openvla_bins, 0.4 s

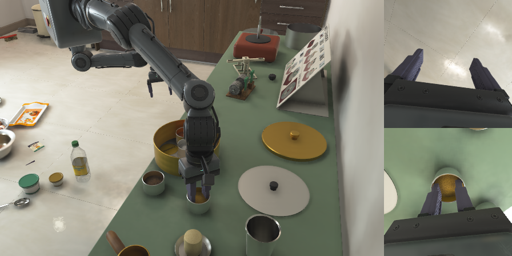R 18 179 860, 0 83 56, -92 22 -33, 30. L -167 -187 1726, 12 88 46, -99 13 2, 94. Base. Camera 1352, 0 -83 -56

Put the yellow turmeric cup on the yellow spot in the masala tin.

126 86 106 129 127 128 90 128 128 128 128 128 128 255 128 128 128
